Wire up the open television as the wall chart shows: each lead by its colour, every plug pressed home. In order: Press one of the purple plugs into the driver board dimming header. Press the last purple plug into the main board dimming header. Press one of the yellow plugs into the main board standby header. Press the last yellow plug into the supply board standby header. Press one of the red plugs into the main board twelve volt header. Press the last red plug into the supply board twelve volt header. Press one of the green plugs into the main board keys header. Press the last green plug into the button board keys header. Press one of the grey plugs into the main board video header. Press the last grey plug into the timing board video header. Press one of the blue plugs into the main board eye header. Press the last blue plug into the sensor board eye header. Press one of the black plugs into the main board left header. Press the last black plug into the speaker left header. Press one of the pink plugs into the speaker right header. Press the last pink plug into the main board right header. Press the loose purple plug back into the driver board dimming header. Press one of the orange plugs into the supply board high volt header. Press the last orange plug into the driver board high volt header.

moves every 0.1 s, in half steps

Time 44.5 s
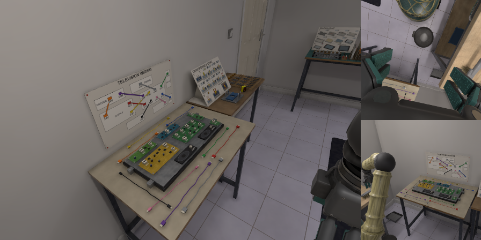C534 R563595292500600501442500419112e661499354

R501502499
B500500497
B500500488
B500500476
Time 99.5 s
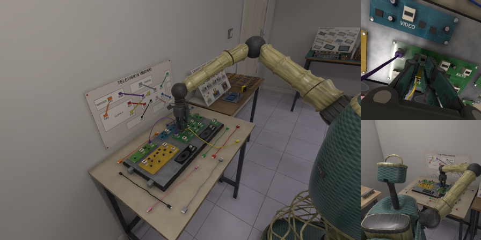C534 R492657471500600500559500580013e598562513

R492510506
R493500505
R492494506
R492490506
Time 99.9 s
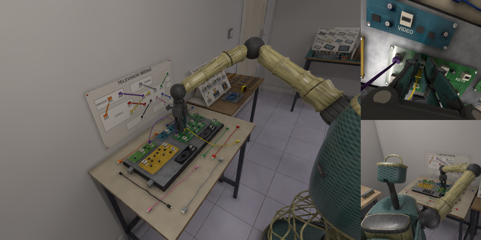C534 R490658472500600500560500580014e597563513

R490490507
R490494507
R492496506
hold
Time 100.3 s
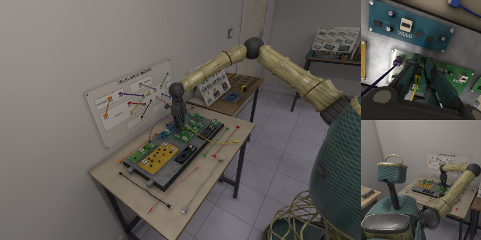C534 R488657474500600500560500580014e596563513

hold
R498500501
hold
hold
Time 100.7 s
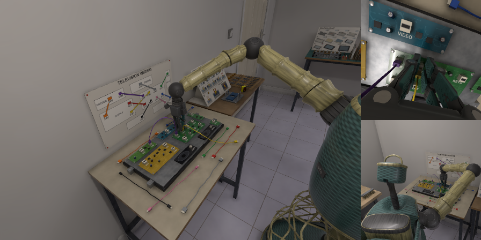C534 R488657474500600500560500580013e596563513

hold
R496500502
R495498502501500502490
R495490502
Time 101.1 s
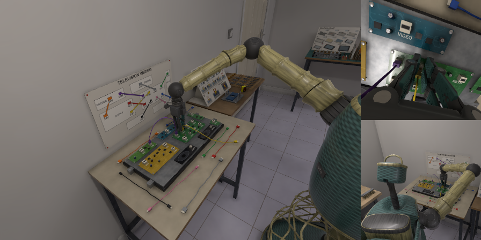C534 R488657474500600500560500580014e596563513

R496480502
R493482503
R492492506
R492500506
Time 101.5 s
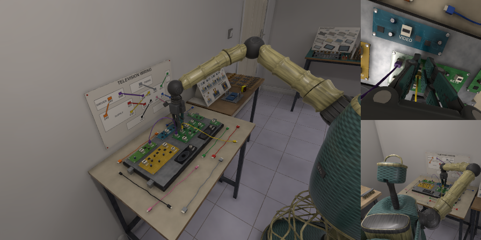C534 R486654475499600500560500580013e596563512

R495504502
hold
hold
hold
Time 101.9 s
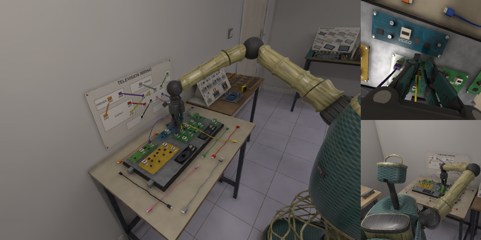C534 R486655476500600500560500580013e595563512

hold
R499506498503500497500
R499514498505500496500
R502518499498500501500
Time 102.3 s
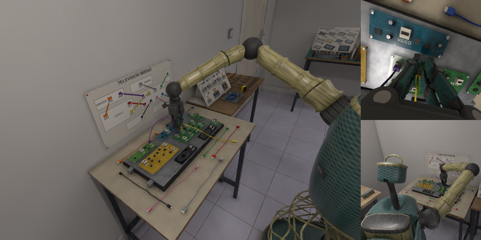C534 R485656475501600502559498580013e594563511

R503520503492502506500
R503522501495502504500
R500520496504500498500
hold
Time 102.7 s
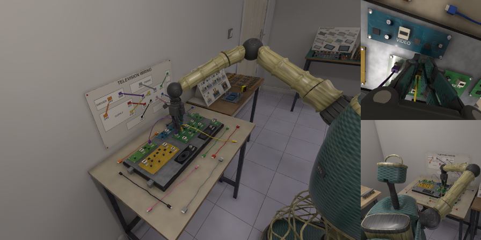C534 R485658476500600500560500580013e594564512

R501512497
R501512497
hold
R501510497
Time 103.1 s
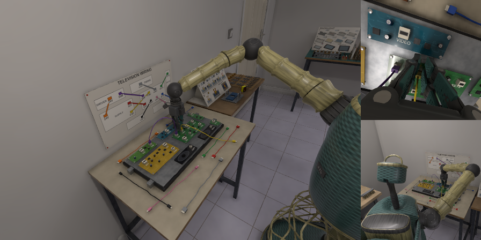C534 R486658476500600500560500580013e594564512

R501504497
R501498497
R501496497
hold
hold
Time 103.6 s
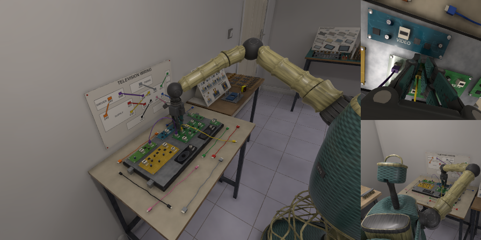C534 R486658476499600500560500580013e595564512

R501496497499500498510
hold
R500498500500500500500
R500500500
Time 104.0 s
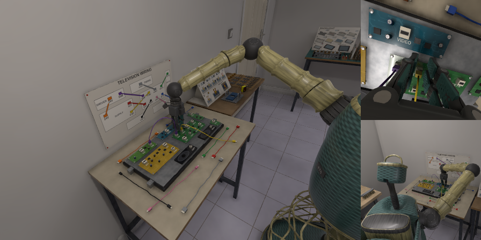C534 R486657475500600500560500580023e594564512

R500492500
R500476500
R501448497
R501418497
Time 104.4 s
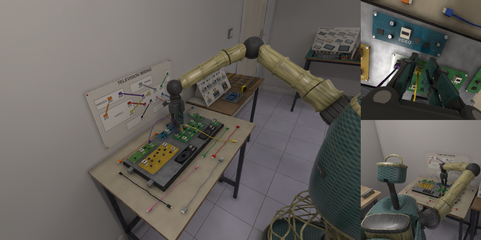C534 R486652476500600500560500580023e596562512

R499396498500498500500e521470497
R501388497500492500500
R508394492500478500517
R515404485499458498500
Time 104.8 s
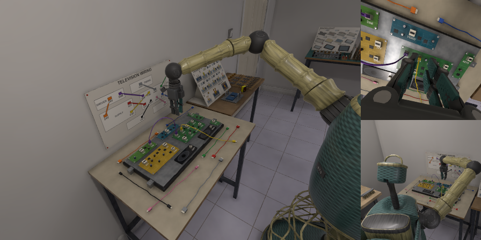C534 R486631475499600500556500583023e601555511

R527428477499436498500
R537458470500420500500
R548484466500412500500
R555494465499410498500
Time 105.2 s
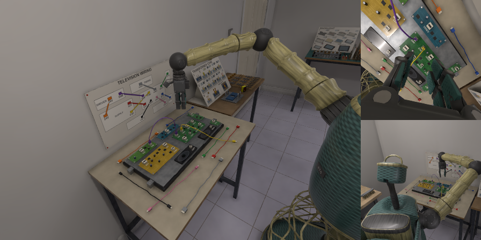C534 R495618469499600500499500600040e607554514

R558498463499408498500
R562500466499408498500
R567500468497410499500
R570500469497410499500
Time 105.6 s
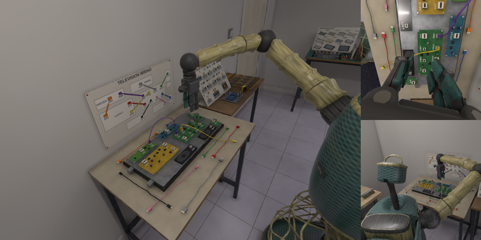C534 R508618462499600500435500576040e614557520

R572500470499408498500e538530531
R573498472499408498500
R575500476497410499500
R575498482497410499500
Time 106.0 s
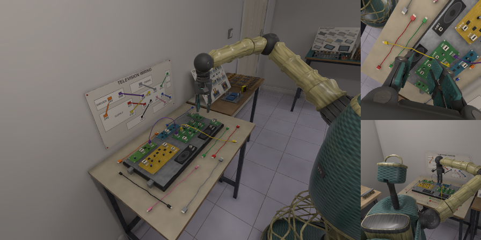C534 R524618456499600500401499516040e623563526

R576498484499408498500
R575500487499408498500
R572500490499410498500
R572500495499410498500
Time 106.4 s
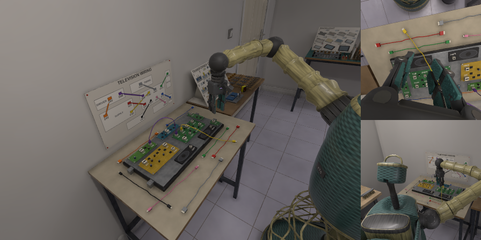C534 R541618454499600500414499449040e633569532

R571506497499408498500
R569516498499410498500e541544523
R565532500497418493500
R558552498495430483500
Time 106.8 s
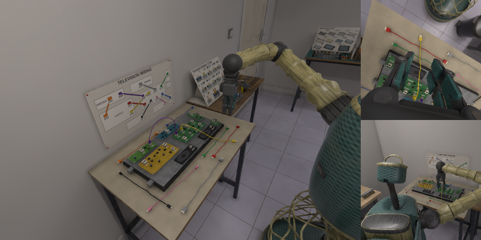C534 R556621454501600500465500406040e642578537

R552570494491450469500
R548582490491472456500
R538590488492488447500
R528592490495496443500
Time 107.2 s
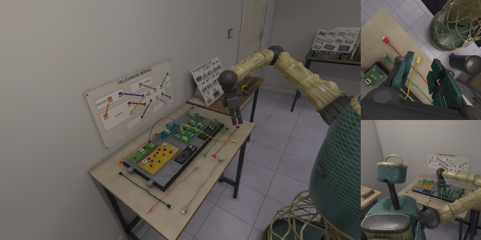C534 R566639452531595497490500401040e636582537

R518588492495500443500
R507578495494502446500
R499560498496500456500e428526481
R497540499498500470500
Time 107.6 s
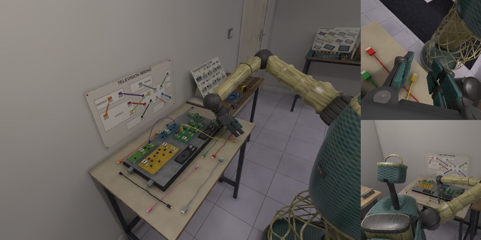C534 R568656451565575493490500400040e619587533

R497520497499500483500
hold
hold
hold
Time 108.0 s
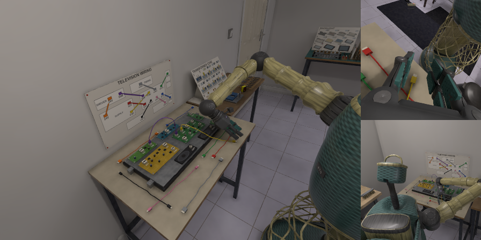C534 R568659451571570493490500400040e615588531

hold
hold
R500500500
R503500501
hold
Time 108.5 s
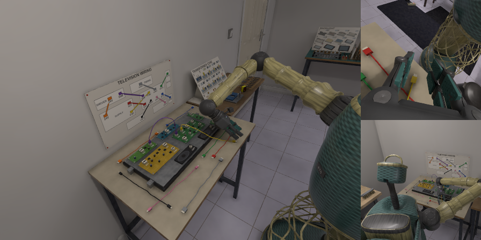C534 R568659451571570493490500400040e616588531

hold
hold
R495512502500506500487
R489526505500510500500
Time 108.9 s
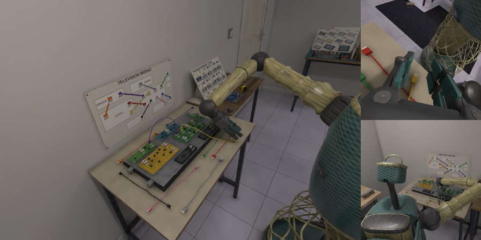C534 R567660452570570491487500401034e616588532

R490536507500508500500
R493538503500506500500
R497532499
R499524498
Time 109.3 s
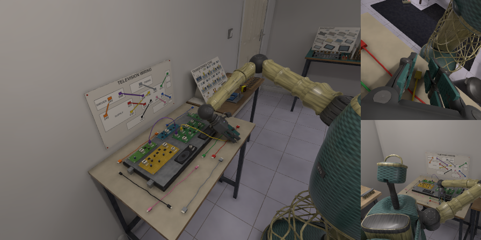C534 R566668452570570488484500401027e615591532

R500512500
hold
hold
hold
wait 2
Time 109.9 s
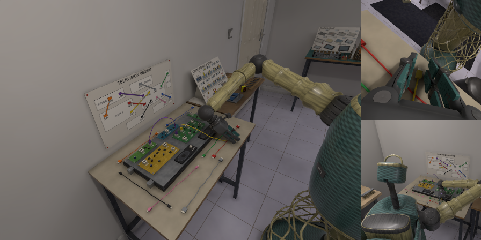C534 R566669452570570488484500401027e615592532

R501502497
R501504497
hold
hold
R500500500500498500500
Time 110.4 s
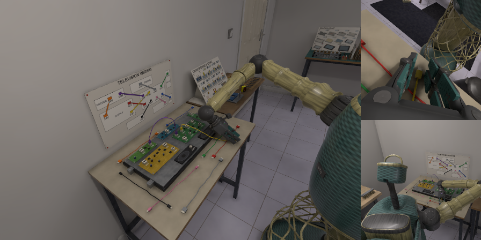C534 R566669452570570488484500401027e614592532

R500500500500496500490
R499500498500496500484
hold
hold
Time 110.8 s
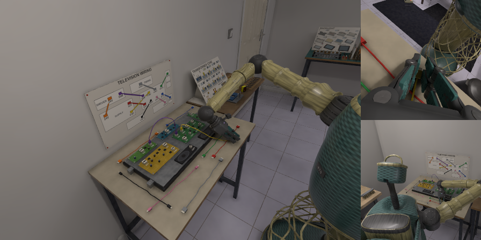C534 R566669452571570490486500401014e613592531

R500496500
R497484499501500502497
R493466499501502508493
R480436494503504521493
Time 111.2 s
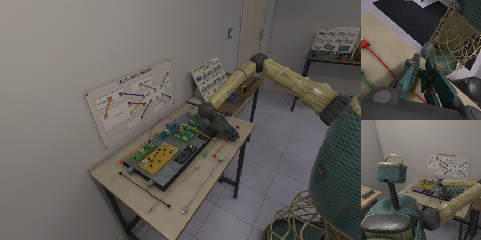C534 R564664452567574490485500401013e615590532

R461412491506508534493
R436400484511512550500
R413396481513516560500
R397396480516518561500
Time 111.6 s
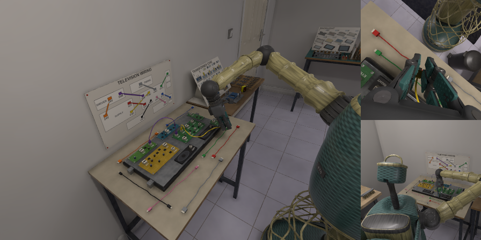C534 R549642449533594492475500403013e621580532

R386400478517518558500e492448482
R377404478515518548500
R373410479511518535500
R368432479507518521500
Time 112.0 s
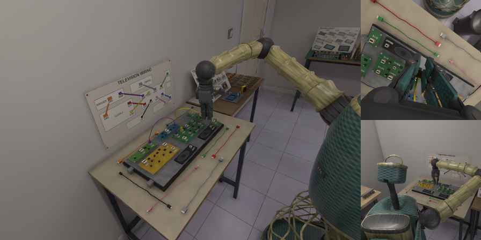C534 R522621445502600499462500407013e615567525

R368462479504518509500
R367486480501518502500
R367504482501518502500
R372520482501518502500
